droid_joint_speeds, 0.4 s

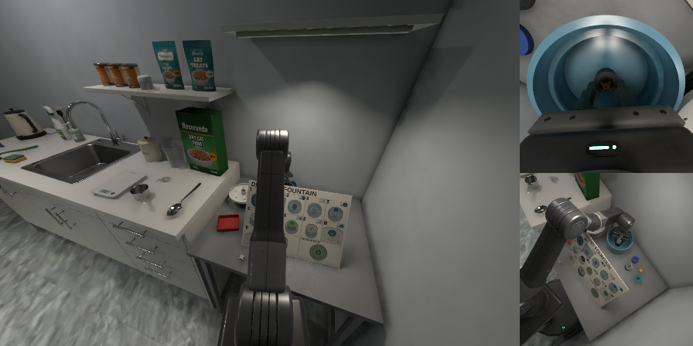R joints 2 62 55 0 62 -30, 712 -86 49, 0 0 -100, -47 88 0, 40. Torso joints 460. Base. Camera -79 4 720, 82 4 -57, 5 -100 0

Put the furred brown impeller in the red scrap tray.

[0.00, 0.01, 0.00, 0.00, 0.00, -0.01, 1.00, 0.000, 0.000, 0.000, 0.000]
